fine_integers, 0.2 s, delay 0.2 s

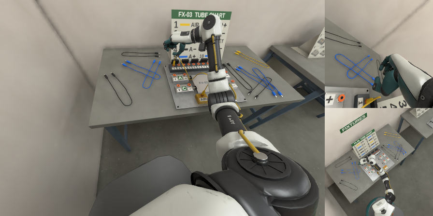R 634 -362 155, 35 18 -92, 56 74 37, 11, tips 18 28 107, 18 65 108, 6 43 74, -9 40 66, -21 40 59. Base. Head -27 48. Camera 142 -41 486, 46 -30 -84, -45 -89 7
63398,-36160,15504,9424,26682,4297,1086,1800,2839,10657,1777,6545,10817,606,4305,7440,-947,4030,6578,-2142,3962,5915,0,0,0,-4687,8382

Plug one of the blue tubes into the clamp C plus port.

73536,-37478,11936,7915,24884,234,1117,1797,2750,10651,1775,6525,10816,605,4313,7459,-950,4043,6562,-2129,3960,5919,14,10,-3,-4686,8382
